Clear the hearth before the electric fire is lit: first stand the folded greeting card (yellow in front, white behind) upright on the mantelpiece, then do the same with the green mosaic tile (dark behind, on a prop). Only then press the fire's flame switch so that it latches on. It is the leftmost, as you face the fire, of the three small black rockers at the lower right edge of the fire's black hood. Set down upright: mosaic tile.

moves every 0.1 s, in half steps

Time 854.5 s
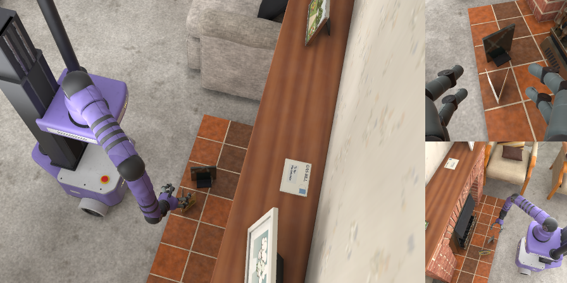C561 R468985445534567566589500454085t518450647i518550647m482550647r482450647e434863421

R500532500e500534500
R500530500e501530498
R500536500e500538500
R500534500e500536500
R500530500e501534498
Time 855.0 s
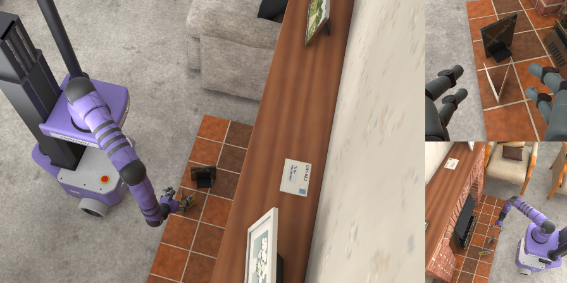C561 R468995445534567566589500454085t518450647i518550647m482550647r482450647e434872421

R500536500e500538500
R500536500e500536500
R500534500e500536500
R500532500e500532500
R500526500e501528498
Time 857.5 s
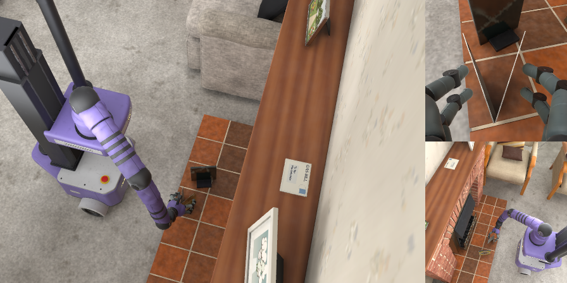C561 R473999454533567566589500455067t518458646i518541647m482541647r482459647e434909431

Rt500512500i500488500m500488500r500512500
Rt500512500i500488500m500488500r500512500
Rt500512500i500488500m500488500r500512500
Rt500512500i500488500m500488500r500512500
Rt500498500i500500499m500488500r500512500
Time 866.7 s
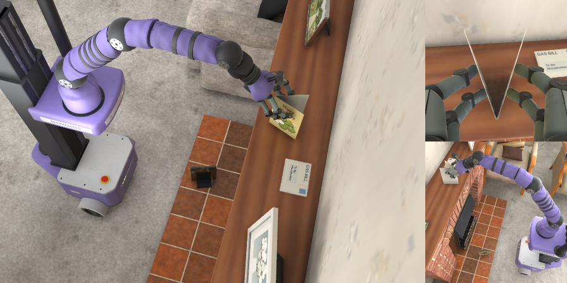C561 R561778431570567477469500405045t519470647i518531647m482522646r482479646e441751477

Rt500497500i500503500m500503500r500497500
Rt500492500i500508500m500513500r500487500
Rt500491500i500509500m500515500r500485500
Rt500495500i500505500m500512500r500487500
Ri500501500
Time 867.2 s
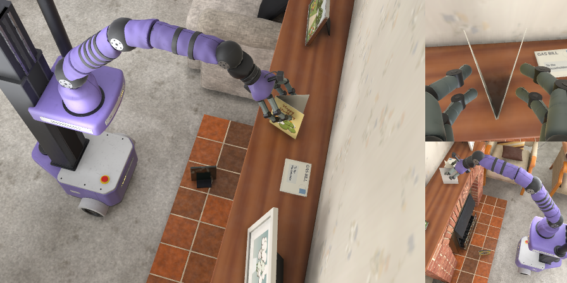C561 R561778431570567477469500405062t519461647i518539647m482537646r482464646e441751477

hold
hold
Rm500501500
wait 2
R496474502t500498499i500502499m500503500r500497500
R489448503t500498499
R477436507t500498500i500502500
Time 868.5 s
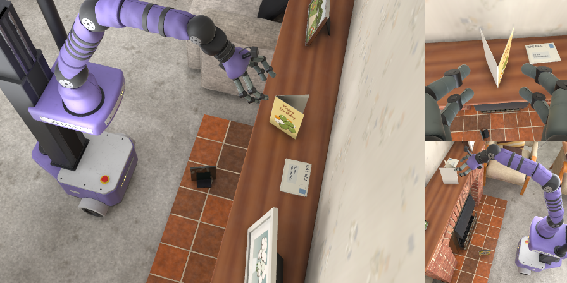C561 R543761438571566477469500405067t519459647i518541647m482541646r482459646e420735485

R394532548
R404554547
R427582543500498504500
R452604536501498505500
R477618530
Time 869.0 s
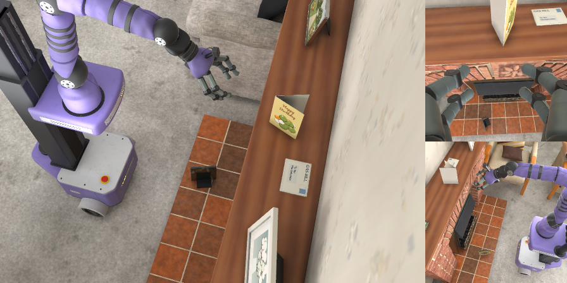C561 R517780451571567478471500404067t519459647i518541647m482541646r482459646e394727491

R493620524502500504500
R502622520
R506622520501498503500
R505622522500498504500
R505622519
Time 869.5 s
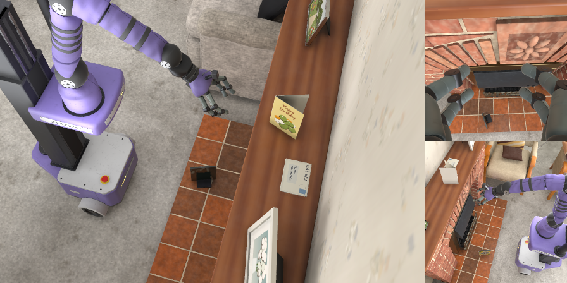C561 R517814458569570479472500404067t519459647i518541647m482541646r482459646e404729491

R505620519501500503500
R505620519
R504622521501498503500
R502620520
R499620521502498501500
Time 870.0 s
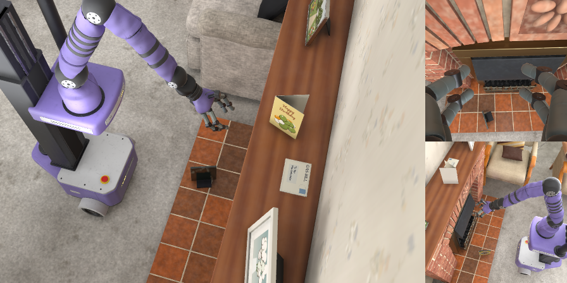C561 R518848463567571480472500404067t519459647i518541647m482541646r482459646e426738490

R494622522501496503500
R491620523501494503500
R487620525502494501500e584572497
R483618525502494501500
R481618528501494503500
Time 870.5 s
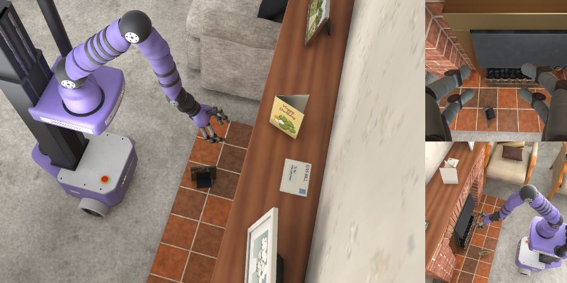C561 R515883470567573484477500403067t519459647i518541647m482541646r482459646e450757488

R477616526499492502500
R474616527500490500500
R470616526500490500500e560606501
R466616529500490500500e553612509
R464612532500490500500e544614505
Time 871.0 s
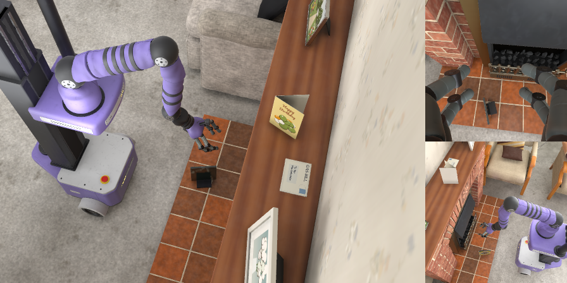C561 R508916478567573490486500401067t519459647i518541647m482541646r482459646e468786488

R461612530502488501500e534616502
R458612531502486501500e526616504
R455610531500486500500e517618510
R455610531500488500500
R456608530500488500500
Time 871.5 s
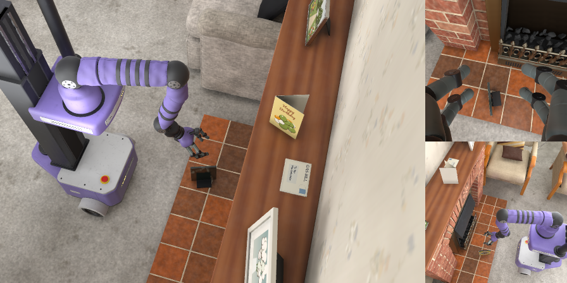C561 R496947487567574498498500400067t519459647i518541647m482541646r482459646e474820490

R460600527500488500500e492608514
R465588523500490500500e487594518
R472566518499492502500
R481542512
R491520506500498500500
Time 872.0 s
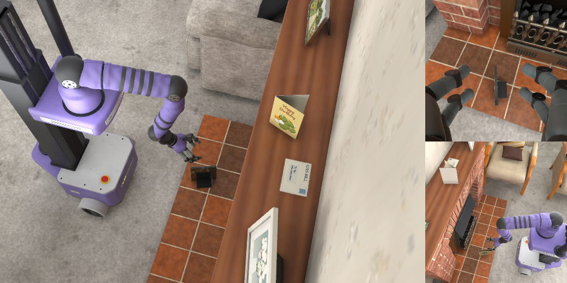C561 R488969493567574504506500400067t519459647i518541647m482541646r482459646e471843493

hold
hold
hold
hold
R500502500
R500512500e500512500
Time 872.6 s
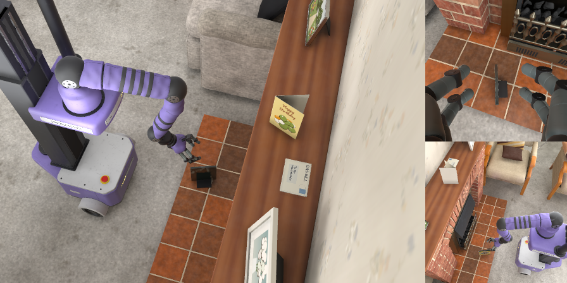C561 R488970493567574504506500400067t519459647i518541647m482541646r482459646e471844493

R500526500e500526500
R500538500e500538500
R500548500e498548499
R500550500e498550499
R500544500e498546499
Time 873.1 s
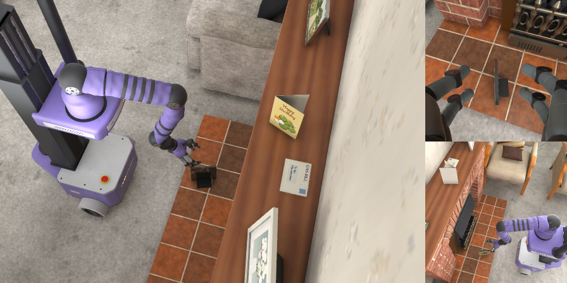C561 R487981493567574504506500400067t519459647i518541647m482541646r482459646e470855493

R500536500e500538500
R500534500e500536500
R500538500e500538500
R500538500e500538500
R500534500e500536500
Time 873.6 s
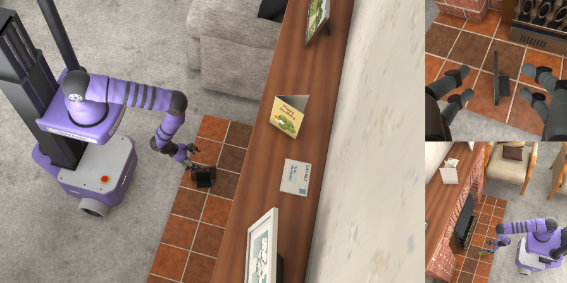C561 R487993493567574504506500400067t519459647i518541647m482541646r482459646e470866493

R500534500e500536500
R500536500e500536500
R500534500e500536500
R500530500e502532501
R500522500e504524500
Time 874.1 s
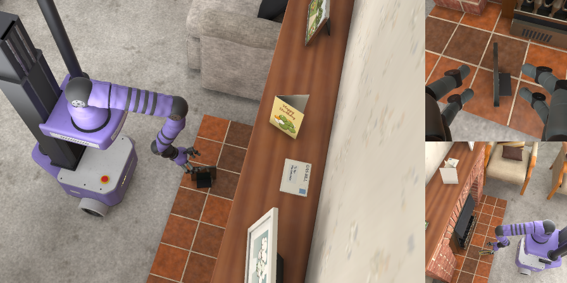C561 R487999493567574504506500400067t519459647i518541647m482541646r482459646e471876493

Re503510499
hold
hold
hold
hold
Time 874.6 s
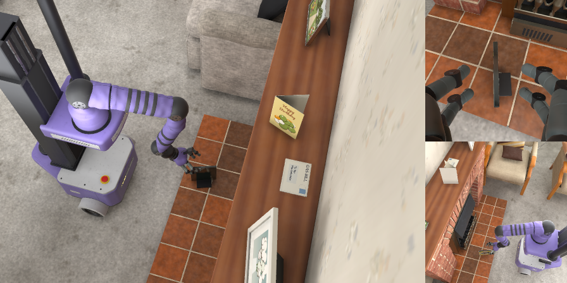C561 R487999493567574504506500400067t519459647i518541647m482541646r482459646e471877493

R512520500t500503500i500497500m500497500r500503500
R525540501t500505500i500495500m500495500r500505500
R529552502t500505500i500495500m500495500
R528556500t500505500i500495500m500495500r500505500e484546504
R521556501t500505500i500495500m500495500r500505500e482548506
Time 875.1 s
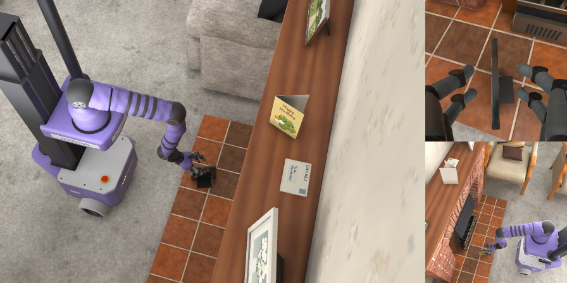C561 R494999493567574504506500400054t519465647i518535647m482535646r482465646e468886493

R513552501t500505500i500495500m500495500r500505500e481546500
R509542501t500505500i500495500m500495500r500505500e482538499
R504532500t500505500i500495500m500495500r500505500e486530501
R502518501t500505500i500494500m500495500r500505500e492518502
R500506500t500505500i500494500m500495500r500505500
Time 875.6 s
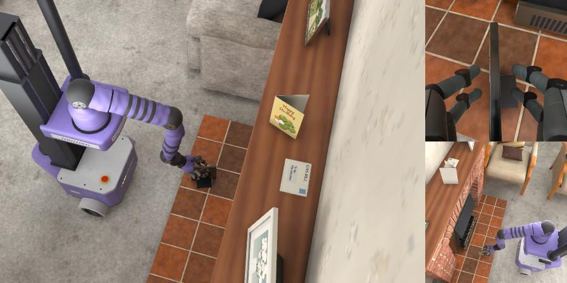C561 R496999494567574504506500400038t519473647i518528647m482528646r482472646e464895493

Rt500505500i500494500m500495500r500504500
Rt500505500i500494500m500495500r500504500
Rt500505500i500494500m500495500r500504500
Rt500505500i500494500m500495500r500504500
Rt500505500i500494500m500495500r500504500
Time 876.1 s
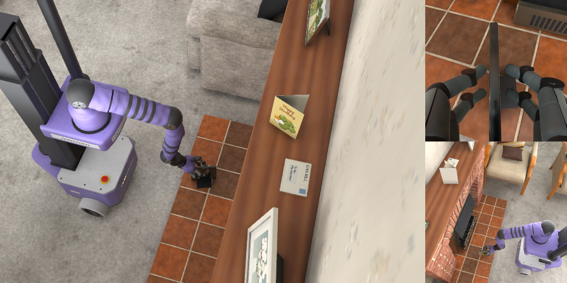C561 R496999494567574504506500400021t519481647i518519647m482520646r482478646e464895493

Rt500505500i500494500m500495500r500504500
Rt500505500i500494500m500495500r500504500
Rt500505500i500494499m500495500r500504500
Rt500505500i500494499m500495500r500504500
Rt500501500i500495500m500495500r500504500
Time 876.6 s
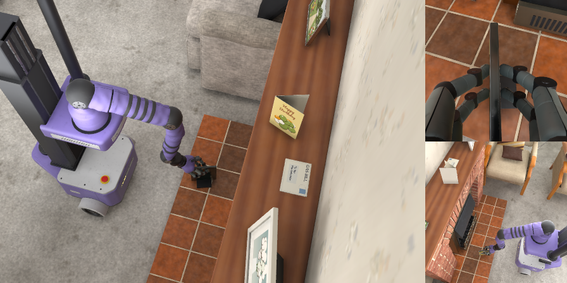C561 R496999494567574504506500400008t519488647i518511647m482513647r482484646e464895493

Ri500501500m500495500r500504500
Rt500500499i500500499m500495500r500504500
Rm500499500r500504500
Rt500502499i500498499m500498499r500501500
Rt500514494i500482492m500481491r500517492
Rt500525487i500467480m500466478r500532480
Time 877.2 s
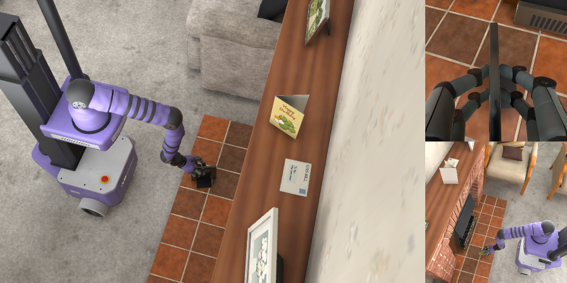C561 R496999493567574504506500400005t519489646i518509646m482509646r482488646e464895493

Rt500531481i500459470m500458468r500541471
Ri500460471m500459469r500540472
Rt500529482
R500492500
R500484500e501484498
R500472500e498474499
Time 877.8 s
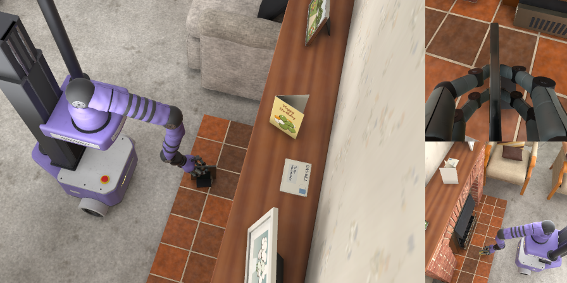C561 R496999494567574504506500400003t519490646i518509645m482508646r482489645e464894493

R500464500e497464501
R500456500e500456500
R500448500e504448500
R500444500e507446500
R498450499e504452500
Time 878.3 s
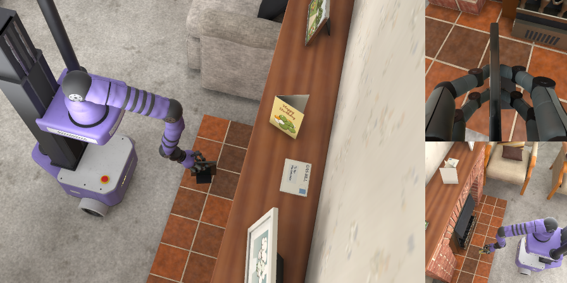C561 R496999494567574504506500400003t519490646i518509645m482508646r482489645e465881493

R498458499e501458498
R500462500e498462499
R500456500e500458500
R500454500e502456501
R500458500e500460500
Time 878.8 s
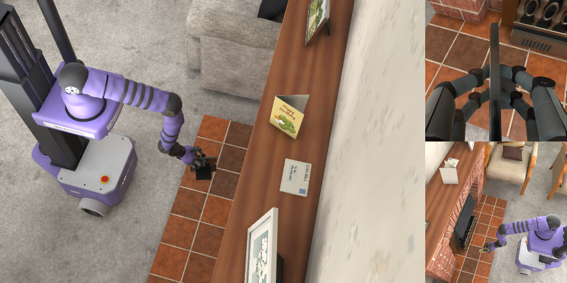C561 R496997493567574504506500400003t519490646i518509645m482508646r482489645e465869493

R500460500e500460500
R500460500e500460500
R500458500e500460500
R497458501e500458500
R498458499e500460500
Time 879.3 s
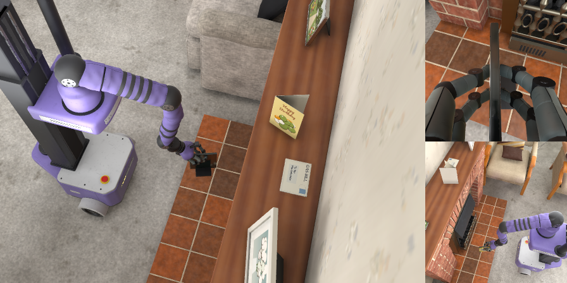C561 R496986493567574504506500400003t519490646i518509645m482508646r482489645e465858493

R500458500e502458501
R500460500e502460501
R500462500e500464500
R500462500e500462500
R500462500e500462500
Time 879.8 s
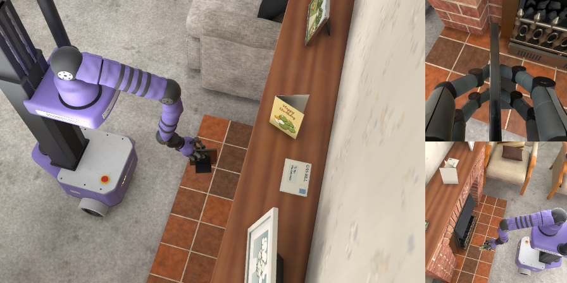C561 R496976493567574504506500400003t519490646i518509645m482508646r482489645e465847493

R500462500e500464500
R500468500e497468501
R498476499e495476501
R497486501e496488500
Re499496497
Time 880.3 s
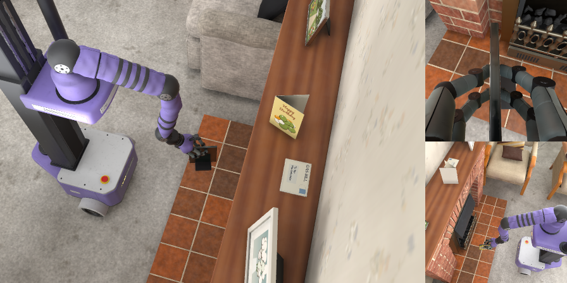C561 R496970493567574504506500400003t519490646i518509645m482508646r482489645e464840493

hold
hold
hold
hold
R505474499
R512446496
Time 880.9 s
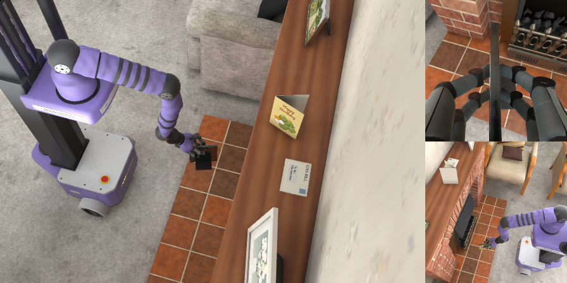C561 R497966493567574504506500400003t519490646i518509645m482508646r482489645e465838493

R518420494500502500500e532424501
R520400494e535402505
R526388492500504500500e531390503
R527384491e524386496
R527382491500502500500e516380496
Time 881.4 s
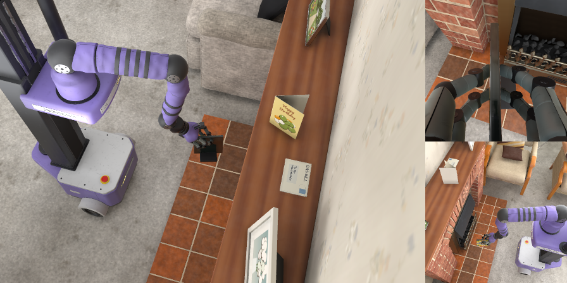C561 R502940491567574502504500400003t519490646i518509645m482508646r482489645e473811492

R527382491500504500500
R526382492
R526382492500502500500e490380501
R527382491500502500500e482382503
R526382492500504500500e472382500
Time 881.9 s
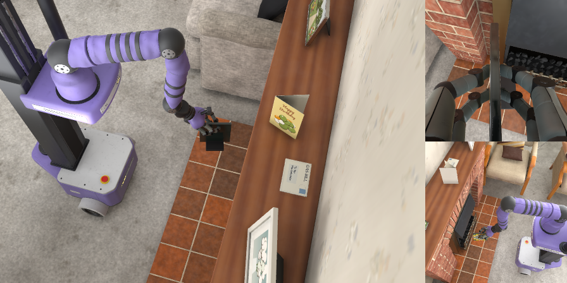C561 R511904489567574500501500400003t519490646i518509645m482508646r482489645e472778492

R524380491e463386496
R525380494500502500500e454388498
R523382493500502500500e446392500
R521382492500504500500e439396500
R519378493e432400501
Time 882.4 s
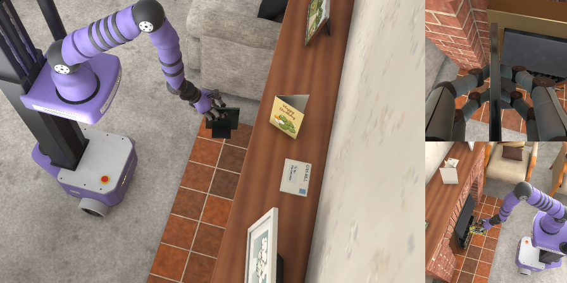C561 R517871486567574499498500400003t519490646i518509645m482508646r482489645e458746491

R518378494500502500500
R515380495500504500500
R514380497
R512380496500502500500
R510378495500504500500
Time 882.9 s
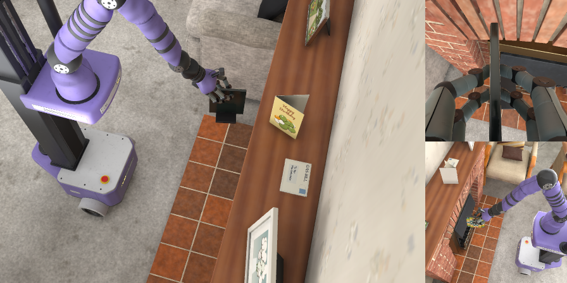C561 R521838485566575497495500400003t519490646i518509645m482508646r482489645e436723491

R508378498
R505378499500502500500
R505378496500504500500
R501378498
R500380500499504497500
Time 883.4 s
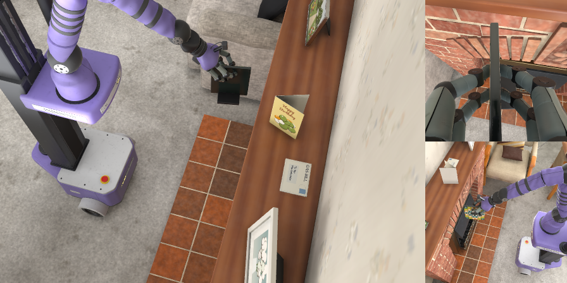C561 R522804484566575495492500400003t519490646i518509645m482508646r482489645e413711492

R501380498t500528483i500460470m500460470
R503378499500502500500
R508378495500504500500
R526386492500504500500
R548396487500504500500
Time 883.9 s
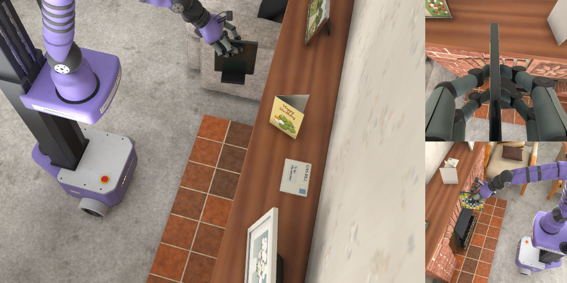C561 R526771483566574492489500401003t519490646i518509645m482508646r482489645e402707493

R575420477500504500500
R595446471500504500500e589530484
R610476469500504500500e606544480
R615494465499504497500e614556482
R615504469499504497500e614568482
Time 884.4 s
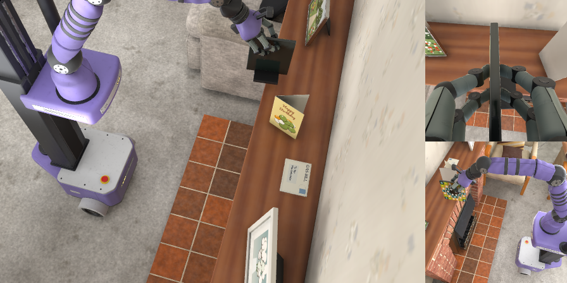C561 R554762475565575490485500401003t519490646i518509645m482508646r482489645e427718490

R610510469
R592522472499502497500
R571530480
R541528490
R515526495499502497500
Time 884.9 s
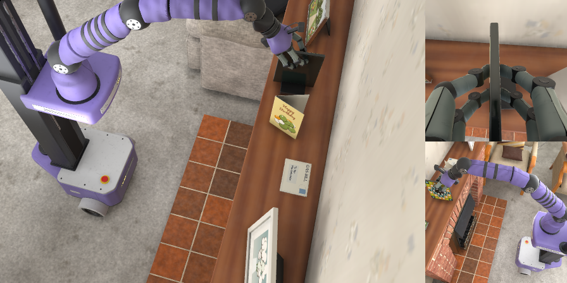C561 R574770469565575489483500401003t519490646i518509645m482508646r482489645e451737486

R501516498
R499510502
R499504502
R497500501
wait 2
R500500500t500515493i500477488m500477488r500522489
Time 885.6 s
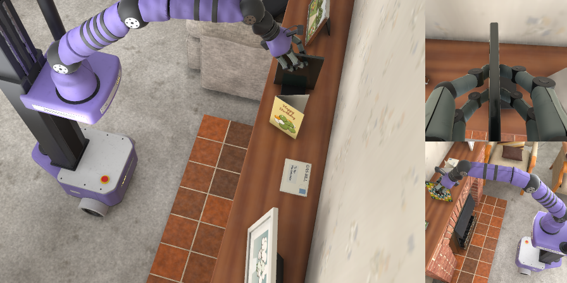C561 R574773469566574488483500402004t519489646i518509645m482509646r482489646e451737486

Rt500501500i500499500m500499500r500501500
Rt500499500i500501500m500501500r500499500
R500502500t500499500i500501500m500501500r500499500
Rt500499499i500501499m500501499r500499499
Rt500498499i500502499m500502499r500498499
Rt500492500i500509500m500510500r500492500
Rt500492501i500509501r500492501
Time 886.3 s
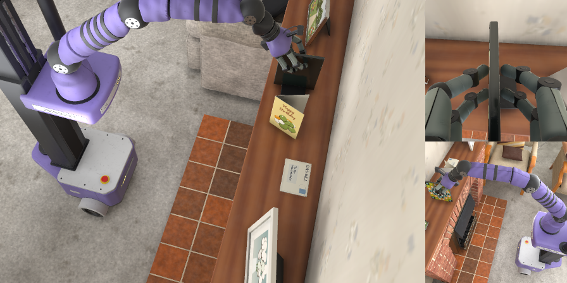C561 R574773469566575488483500402018t519482646i518516645m482516646r482482646e451737486

Rt500495501r500495501
hold
hold
hold
R490476501t500494500i500506500m500506500r500494500
R482452503t500493500i500508500m500507500r500493500
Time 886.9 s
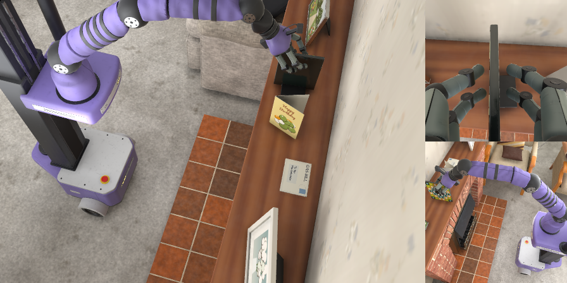C561 R573770469566574488482500402032t519476647i518523646m482524646r482476646e450736486

R469438505
R459440506
R435450507500502500500
R409466511
R389484512500504500500
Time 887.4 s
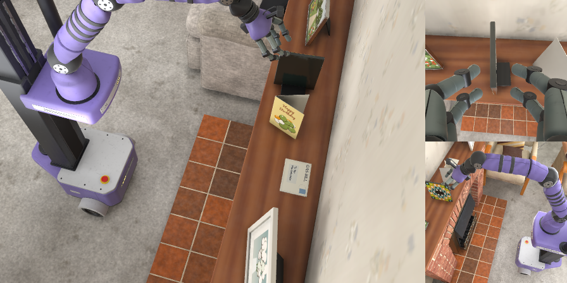C561 R555757471566574487481500402040t519472647i518528646m482528646r482472646e434722488

R382502510
R384520507501504503500
R388538500501506503500
R406566490499506502500
R425588480500504500500
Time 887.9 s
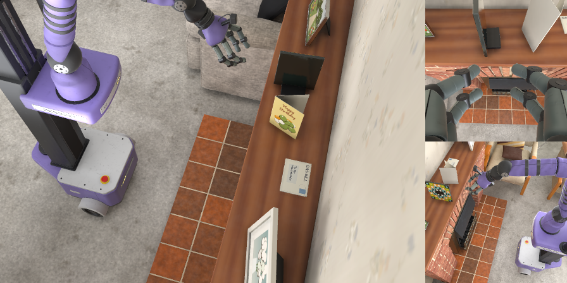C561 R525768471566573484477500403040t519472647i518528646m482528646r482472646e404708492

R450604470502504501500
R468610464500504500500
R482614464500504500500
R487614464
R489614460500504500500
